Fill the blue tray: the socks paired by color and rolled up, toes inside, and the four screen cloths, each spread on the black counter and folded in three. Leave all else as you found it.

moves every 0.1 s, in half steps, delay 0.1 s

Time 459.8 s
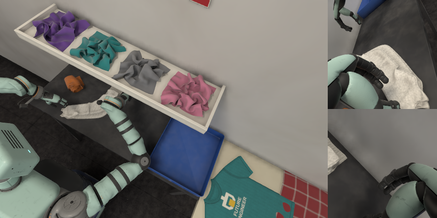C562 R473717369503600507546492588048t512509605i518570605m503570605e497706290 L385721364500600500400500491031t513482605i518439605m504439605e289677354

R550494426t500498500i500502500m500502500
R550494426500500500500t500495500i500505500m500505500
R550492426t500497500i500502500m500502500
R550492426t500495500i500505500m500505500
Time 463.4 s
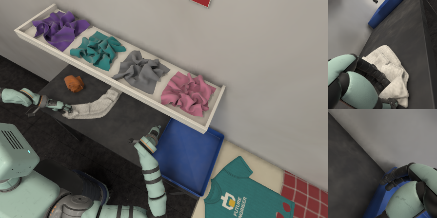C562 R512715324504600508546491588068t512499605i518579605m503579605e515701233 L389737364525597503404526492019t512477605i518447605m504445605e285683351

Lt500499500m499500500
Lt501496499i500504499m500501500
Lt501492497i500507498m500502499
Lt501490497i500508498m500504499
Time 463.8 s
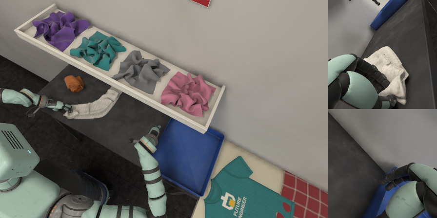C562 R512714324504600508546491588068t512499605i518579605m503579605e515701232 L389737364528596503404528492012t513473604i518450605m504447605e284684351

hold
hold
R496496498 L497498497
hold
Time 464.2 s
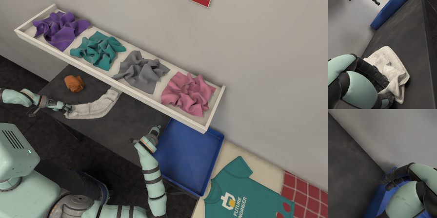C562 R512714324504600508546491588068t512499605i518579605m503579605e515701232 L389738364528596503405528492004t513469603i518454604m503450604e284684351

R499498498 Lt500497499
Li500502499
Lt500499500
Lt500498500
L499498498500500503500t501492498i499506498m500502500
L499498498500500506500t502486495i499510497m500504499
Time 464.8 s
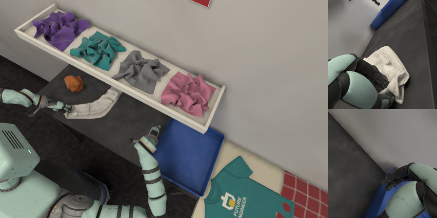C562 R512715324504600508546491588068t512499605i518579605m503579605e515701233 L389738364528596503404528492004t513469603i518454604m503450604e284684351

L502498499500500506500i499510496
L502496499499500508500t502486495i499511496m500504499
L504490499499500517500t502486494m500504498
L507484499498500525500t502485494i499511495
